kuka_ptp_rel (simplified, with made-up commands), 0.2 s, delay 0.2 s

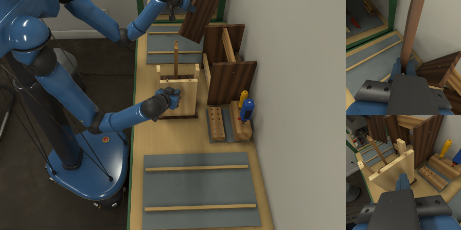R joints 16 18 116 59 -101 -46, 566 -161 264, 44 75 -50, 86 -51 0, 0. L joints 7 32 110 -21 -98 28, 657 371 307, 60 43 -67, 68 -72 14, 16. Torso joints 715. Base. Camera 526 -1026 1278, 1 59 -80, 100 -2 0

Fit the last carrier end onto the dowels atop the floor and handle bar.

R: PTP_REL {A1 0.00, A2 0.02, A3 -0.07, A4 -0.01, A5 0.01, A6 -0.02}
R: GRIP(0.3)
L: PTP_REL {A1 -4.71, A2 -3.14, A3 4.06, A4 -6.42, A5 3.79, A6 -8.20}
L: GRIP(0.0)
